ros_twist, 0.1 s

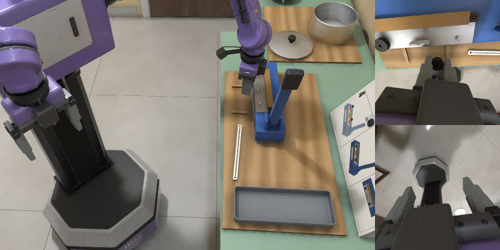R 396 -153 371, 0 0 -100, 0 -100 0, 94. L 408 437 101, 0 0 -100, 49 -87 0, 22. Base. Camera 916 -249 957, -48 41 -78, 67 74 -3

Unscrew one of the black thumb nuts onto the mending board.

right_twist: {linear: {x: 0.000, y: 0.000, z: 0.000}, angular: {x: 0.00, y: 0.00, z: 0.00}}
right_gripper: {position: 0.094}
left_twist: {linear: {x: -0.056, y: -0.005, z: -0.116}, angular: {x: -0.03, y: 0.00, z: -1.92}}
left_gripper: {position: 0.000}
cmd_vel: {linear: {x: 0.000, y: 0.000}, angular: {z: 0.00}}
